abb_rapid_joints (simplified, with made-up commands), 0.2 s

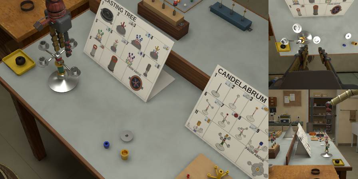R joints 16 12 25 82 1 61 -26, 611 -166 285, 1 1 -100, 16 -99 -1, 42. Torso joints 245. Camera 201 -1184 1382, 37 50 -78, 81 -58 1
MoveAbsJ [16.4,12.2,24.8,81.8,0.8,60.7,-26.0], v10, fine, tool0;
g_MoveTo 41.7;
Set_torso [244.9];

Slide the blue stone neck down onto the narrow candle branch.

MoveAbsJ [21.4,14.4,24.1,79.5,0.4,61.5,-30.8], v300, fine, tool0;
